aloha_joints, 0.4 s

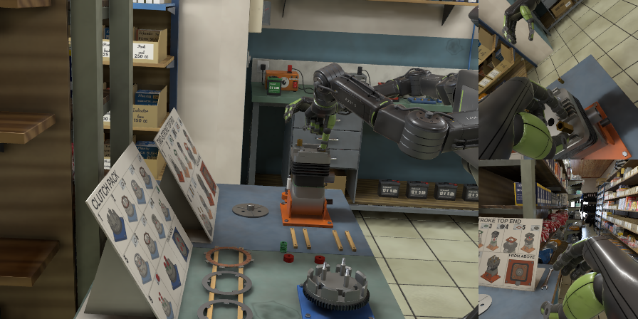R joints 59 84 -73 108 -165 0 -74, 540 -322 214, 48 62 -62, 86 -17 49, 47, tips 15 16 124, 21 78 126, 4 78 126, -13 78 122, -28 80 109. L joints 85 27 -70 83 104 -77 -35, 498 24 226, -1 0 -100, 0 100 0, 7, tips 12 -31 123, 22 -63 125, 7 -44 67, -9 -40 59, -22 -39 54. Torso joints 462. Base. Camera 733 1591 611, 0 -96 -27, -100 -1 5
[1.475, 0.470, -1.214, 1.451, 1.816, -1.340, -0.606, 0.07, 0.012, -0.031, 0.123, 0.022, -0.063, 0.125, 0.007, -0.044, 0.067, -0.009, -0.040, 0.059, -0.022, -0.039, 0.054, 1.036, 1.468, -1.267, 1.880, -2.876, 0.001, -1.287, 0.49, 0.015, 0.016, 0.124, 0.021, 0.078, 0.126, 0.004, 0.078, 0.126, -0.013, 0.078, 0.122, -0.028, 0.080, 0.109, 0.462, 0.000, 0.000, 0.000]

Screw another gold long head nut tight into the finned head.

[1.516, 0.555, -1.293, 1.791, 1.301, -1.242, 0.464, 0.10, 0.013, -0.030, 0.124, 0.018, -0.064, 0.126, 0.007, -0.044, 0.072, -0.009, -0.040, 0.061, -0.021, -0.039, 0.056, 1.038, 1.466, -1.271, 1.876, -2.876, -0.002, -1.287, 0.49, 0.015, 0.016, 0.124, 0.021, 0.077, 0.126, 0.004, 0.078, 0.126, -0.013, 0.078, 0.122, -0.028, 0.080, 0.109, 0.462, 0.000, 0.000, 0.000]
